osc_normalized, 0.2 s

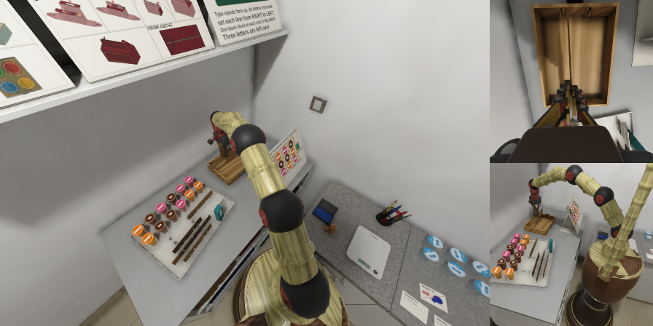R 808 55 969, 1 -4 -100, -88 -48 1, 2. Base. Camera 56 168 1748, 62 -21 -76, -32 -95 0

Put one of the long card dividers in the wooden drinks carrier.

[0.179, -0.158, -0.087, 0.002, 0.005, -0.018, 1.00, 0.000, 0.000, 0.000]
